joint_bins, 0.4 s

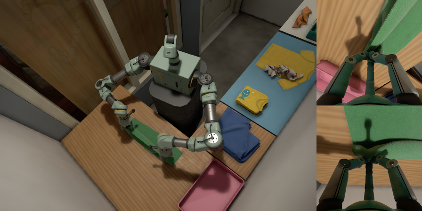R joints 69 45 -73 122 110 -121 63, 454 -204 897, 17 -3 -99, 62 78 9, 3, tips 0 -11 145, 9 6 145, -7 3 147. L joints 95 35 -106 109 -125 85 -77, 505 148 897, 17 -3 -99, -61 -79 -8, 1, tips 0 7 145, 2 -4 145, -14 -3 146. Torso joints 360. Base. Camera 674 439 2204, -32 -35 -88, -50 85 -16

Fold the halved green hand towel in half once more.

125 117 141 88 122 128 94 51 128 128 128 128 128 128 128 128 128 125 111 130 82 142 123 99 56 128 128 128 128 128 128 128 128 128 127 128 128 128
